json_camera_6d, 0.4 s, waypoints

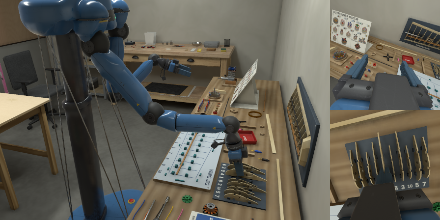R 319 265 1142, 27 92 30, -33 38 -86, 3. L 145 -234 1651, 95 32 8, -6 40 -92, 94. Base. Camera 752, -2 -92 -40
{"right": {"position": [0.319, 0.265, 1.142], "rotation": [0.907, -0.130, -0.400, -0.327, 0.380, -0.865], "gripper": 0.003}, "left": {"position": [0.145, -0.234, 1.651], "rotation": [0.319, -0.862, -0.393, -0.058, 0.396, -0.916], "gripper": 0.094}, "base": [0.000, 0.000, 0.000]}

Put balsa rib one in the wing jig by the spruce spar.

{"right": {"position": [0.308, 0.207, 1.169], "rotation": [0.907, -0.129, -0.400, -0.327, 0.380, -0.865], "gripper": 0.000}, "left": {"position": [0.144, -0.234, 1.651], "rotation": [0.319, -0.862, -0.394, -0.058, 0.397, -0.916], "gripper": 0.094}, "base": [0.000, 0.000, 0.000]}
